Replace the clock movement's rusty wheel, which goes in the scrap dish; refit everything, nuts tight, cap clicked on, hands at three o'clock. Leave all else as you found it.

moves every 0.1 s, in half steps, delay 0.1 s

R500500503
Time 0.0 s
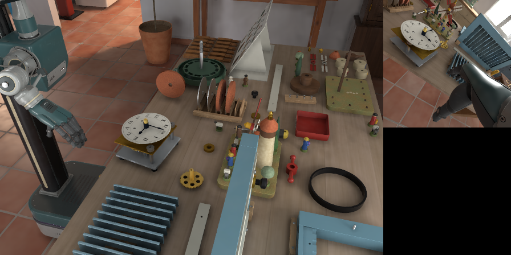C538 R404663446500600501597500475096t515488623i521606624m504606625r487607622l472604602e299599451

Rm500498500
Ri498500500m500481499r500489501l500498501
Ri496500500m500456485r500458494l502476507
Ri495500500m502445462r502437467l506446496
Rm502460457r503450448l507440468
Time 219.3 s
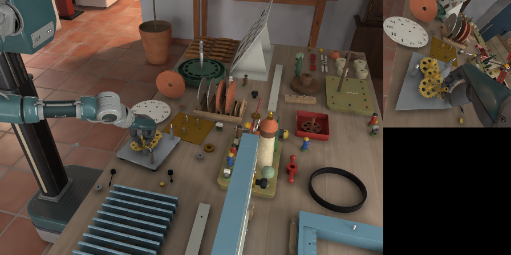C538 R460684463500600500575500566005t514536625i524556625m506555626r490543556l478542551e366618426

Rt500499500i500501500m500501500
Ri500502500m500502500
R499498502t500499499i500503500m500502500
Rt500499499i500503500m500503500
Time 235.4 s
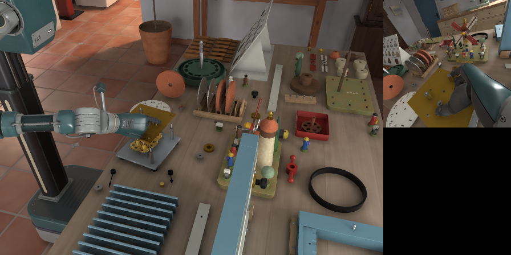C538 R461666472513560579599500483058t512499625i513598626m506545562r490543556l479542551e349628426

R499514502500500497500t507527500
R497520503500498497500
R497518500
R497518500
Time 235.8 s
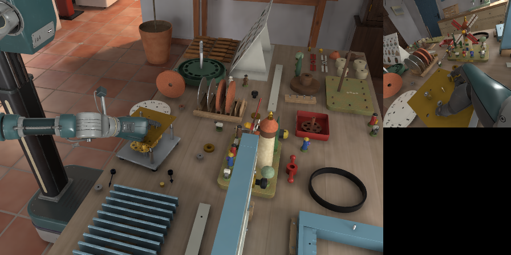C538 R461671472513560579599499484058t513499625i513598626m506545562r490543556l479542551e349631427

R499514502498498499500
R497508503
R497498503500500500500
hold
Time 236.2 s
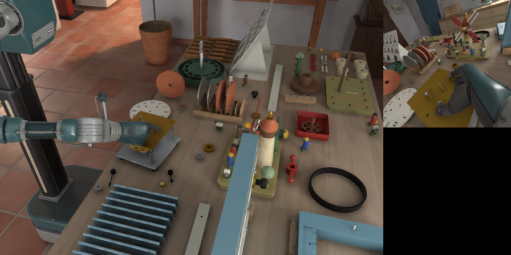C538 R461674473513560579599499485058t513499625i513598626m506545562r490543556l479542551e349633428

hold
R499496502
R499500502
R499504502
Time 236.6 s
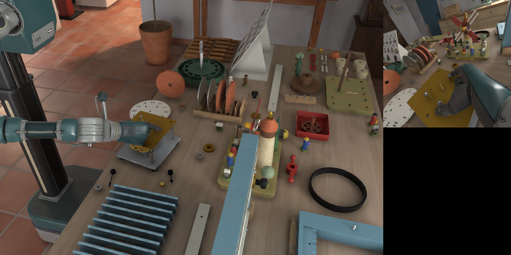C538 R461674472513560579599499485058t513499625i513598626m506545562r490543556l479542551e349633428

R499506502
R499506502
R499506502
R497506500
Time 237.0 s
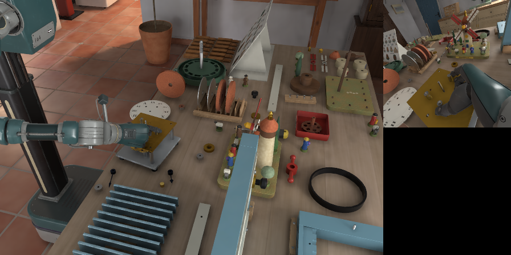C538 R461677472513560579599499485058t513499625i513598626m506545562r490543556l479542551e349634429

R496504502
R497504503
R499506502
R499506502
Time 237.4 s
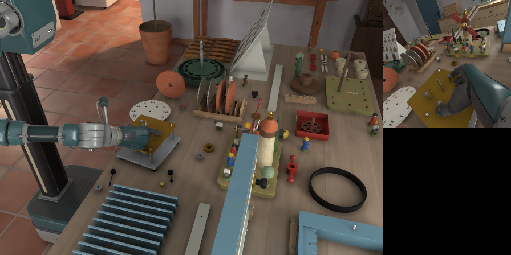C538 R461679472513560579599499485058t513499625i513598626m506545562r490543556l479542551e349636429

R499502502
hold
hold
R497502503499500502500t502516501i501485502
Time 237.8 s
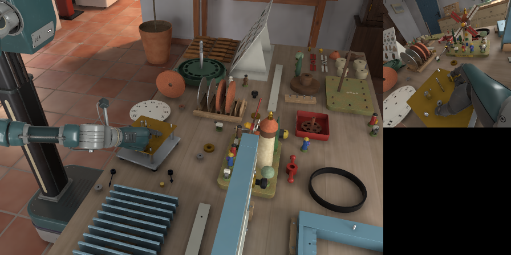C538 R461679472513561578599498485058t514499625i514598626m506545562r490543556l479542551e350636430

R497500503496500502500t500503501i500497501
R497498503496500502500t500499500i500501500
Rt500499500i500501500
R498496506497500500500t500499500
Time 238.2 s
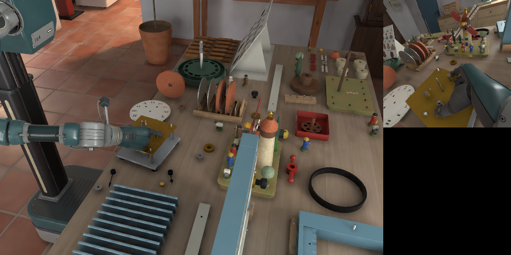C538 R461679472513563577599499485062t514497625i514601625m506545562r490543556l478542551e350635429

R498494506494500501500t500498500i500501500
R497488503494500501500t501492499i501503499m500499503r500499502l500499501
R497486503496500502500i502504499m500499506r500499503l501497503
R499490504i502504499r500498507l501498505
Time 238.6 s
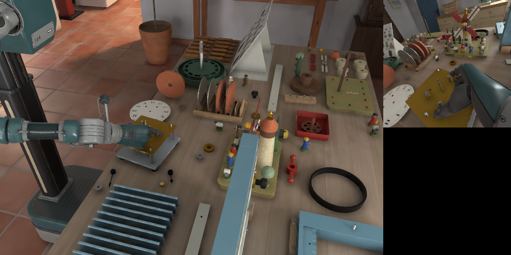C538 R461678472512565575599499484068t515490624i514603624m506544565r490542558l478540552e350633428

Ri502504499m500500506l500499503
Rt500499500i501501500m500500506r500500503l500500502
Rr500500502l500500502
R497496503m500500503r500500502
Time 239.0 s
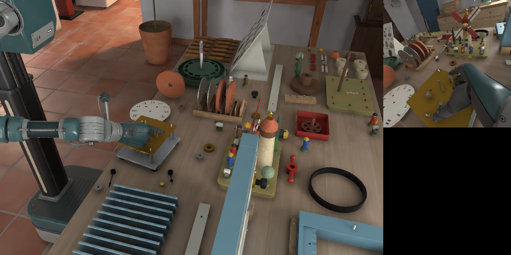C538 R461677472512566575599499485072t515488623i516606624m506544573r490541563l478539556e350632428

R497482503r500500502l500500502
R499466502r500500502l500500502
R499448502
R499438504
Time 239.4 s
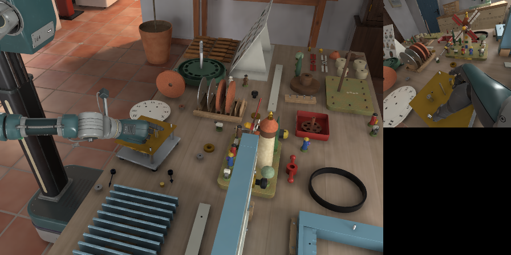C538 R461671472512566574599499485072t515488623i516606624m506544574r490540565l478539559e350629426

R500444503l501500501
R499460502e499478492
R497480503
R499492504
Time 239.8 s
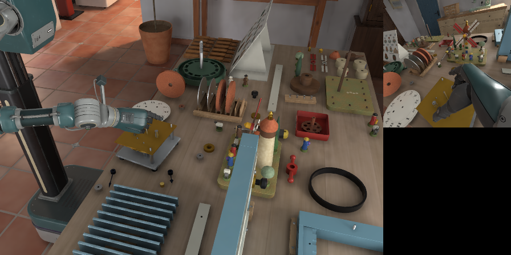C538 R461662472512566574599499485072t515488623i516606624m506544574r490540566l479539560e349625424

hold
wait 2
Ri501500500m500500504
Ri504500500m499504522
Ri506500500m499527543
